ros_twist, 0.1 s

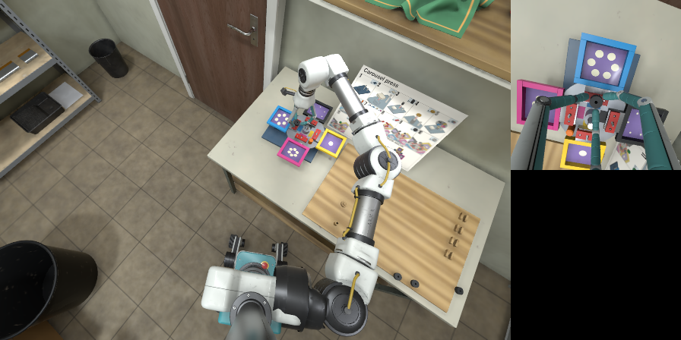R 715 -91 106, 0 -1 -100, 77 -64 1, 32, tips 0 -22 199, 20 11 199, -19 11 199. Base. Camera 137 3 959, 35 6 -93, 16 -99 0

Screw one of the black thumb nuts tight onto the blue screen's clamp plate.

twist: {linear: {x: -0.006, y: 0.003, z: -0.007}, angular: {x: 0.00, y: 0.04, z: 2.10}}
gripper: {position: 0.032}
thumb: {thumb_x: 0.000, thumb_y: 0.000, thumb_z: 0.000}
index: {index_x: 0.000, index_y: 0.000, index_z: 0.000}
middle: {middle_x: 0.000, middle_y: 0.000, middle_z: 0.000}
cmd_vel: {linear: {x: 0.000, y: 0.000}, angular: {z: 0.00}}
